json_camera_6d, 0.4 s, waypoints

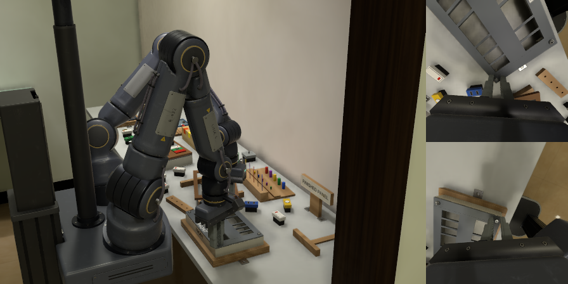R 10 268 1390, 3 93 36, -68 28 -68, 14. L 45 181 1612, 2 93 36, -95 -9 30, 14. Base. Camera 1576, -2 -93 -36
{"right": {"position": [0.010, 0.268, 1.390], "rotation": [0.734, 0.227, -0.640, -0.679, 0.281, -0.679], "gripper": 0.014}, "left": {"position": [0.045, 0.181, 1.612], "rotation": [-0.317, 0.349, -0.882, -0.948, -0.094, 0.304], "gripper": 0.014}, "base": [0.000, 0.000, 0.000]}

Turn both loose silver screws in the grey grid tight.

{"right": {"position": [0.010, 0.268, 1.390], "rotation": [0.976, -0.101, 0.195, 0.218, 0.348, -0.912], "gripper": 0.014}, "left": {"position": [0.045, 0.181, 1.613], "rotation": [0.603, 0.279, -0.748, -0.798, 0.234, -0.556], "gripper": 0.014}, "base": [0.000, 0.000, 0.000]}
